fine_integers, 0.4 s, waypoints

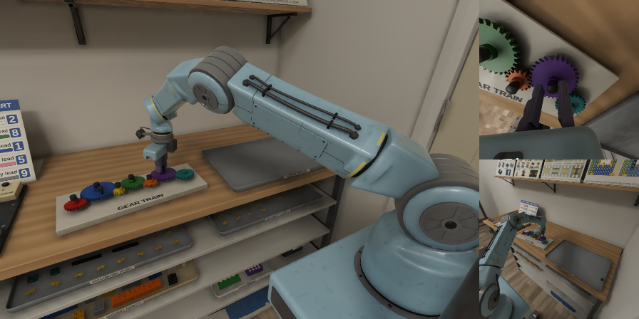R 687 295 66, 7 8 -99, 75 -66 0, 24. Camera -67 413 455, 79 -42 -45, -47 -88 1
68677,29484,6582,-28256,-12699,-1450,2387

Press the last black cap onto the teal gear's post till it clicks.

68215,25729,9357,-27966,-13285,-1466,2387
